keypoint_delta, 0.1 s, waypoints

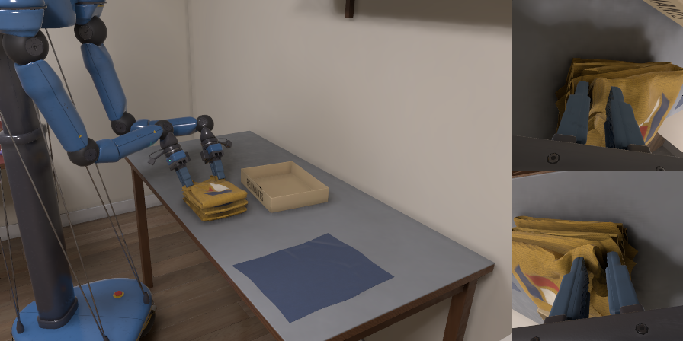R -250 686 1518, 41 85 -34, -43 51 75, 22. L -136 685 1587, 29 80 -52, 43 -60 -68, 21. Base. Camera 1553, 0 38 92, 100 -1 0

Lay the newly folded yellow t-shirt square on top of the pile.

R484485514504498499500502505 L480480530502497497498503503 B500500500
